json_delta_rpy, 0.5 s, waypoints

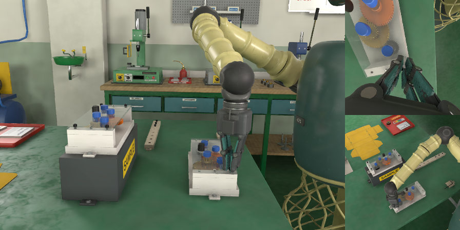R 529 274 943, -1 1 -100, -81 58 1, 8. Base. Camera 761 1029 1271, -9 -97 -25, -100 9 2

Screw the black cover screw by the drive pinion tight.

{"arm": {"position": {"x": -3.6, "y": 7.2, "z": 1.8}, "rotation": {"roll": -0.4, "pitch": 0.0, "yaw": -62.2}, "grip": 0.00}, "base": {"forward": -0.1, "left": 0.0, "turn_left": 0.0}}
